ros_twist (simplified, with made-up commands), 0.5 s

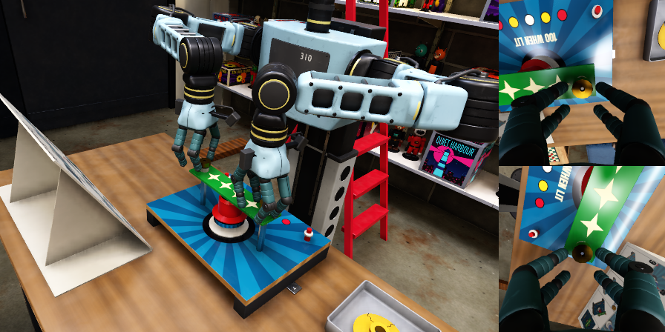R 451 33 167, 0 0 -100, 92 40 0, 35, tips 18 -26 131, 19 26 131, -19 25 131, -19 -25 131. L 462 239 165, 0 0 -100, 13 99 0, 36, tips 18 26 131, 19 -26 131, -19 -25 131, -19 25 131. Base. Camera 850 576 534, -63 -60 -49, -73 68 10

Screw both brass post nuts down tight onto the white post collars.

right_twist: {linear: {x: 0.006, y: 0.006, z: 0.000}, angular: {x: 0.00, y: 0.01, z: 0.46}}
right_gripper: {position: 0.007}
right_thumb: {thumb_x: 0.000, thumb_y: 0.030, thumb_z: -0.007}
right_index: {index_x: 0.000, index_y: -0.044, index_z: -0.011}
right_middle: {middle_x: 0.000, middle_y: -0.043, middle_z: -0.012}
right_ring: {ring_x: 0.000, ring_y: 0.043, ring_z: -0.011}
left_twist: {linear: {x: 0.000, y: 0.010, z: 0.000}, angular: {x: 0.00, y: 0.00, z: 0.46}}
left_gripper: {position: 0.007}
left_thumb: {thumb_x: 0.000, thumb_y: -0.036, thumb_z: -0.009}
left_index: {index_x: 0.000, index_y: 0.049, index_z: -0.013}
left_middle: {middle_x: 0.000, middle_y: 0.045, middle_z: -0.013}
left_ring: {ring_x: 0.000, ring_y: -0.044, ring_z: -0.012}
cmd_vel: {linear: {x: 0.000, y: 0.000}, angular: {z: 0.000}}
